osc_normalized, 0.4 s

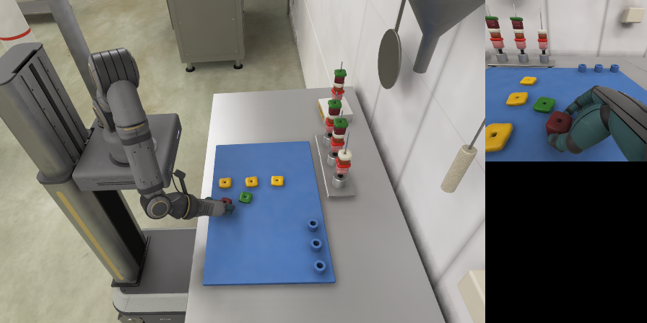R 352 -183 31, 26 63 -73, 92 -39 0, 17, tips 13 18 105, 13 59 106, 5 36 62. Base. Camera 463 -767 794, -6 70 -71, 100 1 -7

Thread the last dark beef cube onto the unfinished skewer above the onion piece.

[0.114, -0.029, 0.231, 0.001, 0.000, -0.085, 0.97, 0.000, 0.020, -0.005, 0.003, -0.021, -0.005, 0.000, 0.000, -0.016, 0.000, 0.000, 0.000]
